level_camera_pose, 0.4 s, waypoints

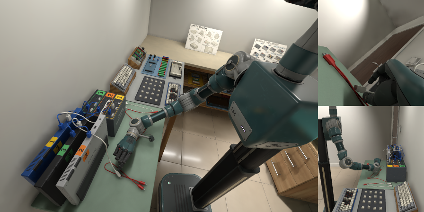R -65 678 297, -34 58 -74, 3 -78 -63, 11, tips 15 28 125, 15 65 126, 6 43 74, -10 41 66, -21 39 60. Base. Camera 716, 11 68 73, 99 -16 0
R484669324466558426503422437011t500500500i500500500m500500500r500500500l500500500 B500500500

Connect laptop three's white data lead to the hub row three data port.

R482672320472558424508422438011r500499500
